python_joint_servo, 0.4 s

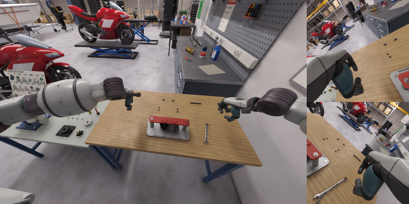R joints 75 81 -70 123 60 -52 34, 593 -364 179, 0 -1 -100, 96 26 0, 8, tips 24 38 133, 26 78 135, 9 54 93. L joints 79 60 -74 129 39 -84 78, 604 217 184, 1 0 -100, -98 -18 -1, 13, tips 24 -35 134, 26 -82 136, 8 -54 93. Torso joints 531. Base. Camera 156 10 671, 71 9 -70, 12 -99 0
right.servo_j([1.303, 1.406, -1.230, 2.139, 1.046, -0.906, 0.598])
right.gripper.move(0.008)
right.move_thumb(0.024, 0.038, 0.133)
right.move_index(0.026, 0.078, 0.135)
right.move_middle(0.009, 0.054, 0.093)
left.servo_j([1.380, 1.051, -1.292, 2.253, 0.687, -1.469, 1.361])
left.gripper.move(0.013)
left.move_thumb(0.024, -0.035, 0.134)
left.move_index(0.026, -0.082, 0.136)
left.move_middle(0.008, -0.054, 0.093)
torso.move(0.531)
base.move(0.000, 0.000, 0.000)

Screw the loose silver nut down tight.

finish()
